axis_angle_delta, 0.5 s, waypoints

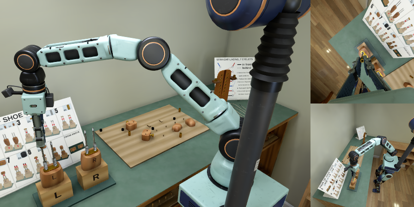R 464 463 297, 2 7 -100, 93 -38 -1, 11. Base. Camera -309 594 811, 69 -55 -47, -61 -79 3

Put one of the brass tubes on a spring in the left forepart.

position: 0.0 0.0 -0.8; rotation: -0.80 0.60 0.03 0.3; gripper: 0.0
base: 0.0 0.0 0.0
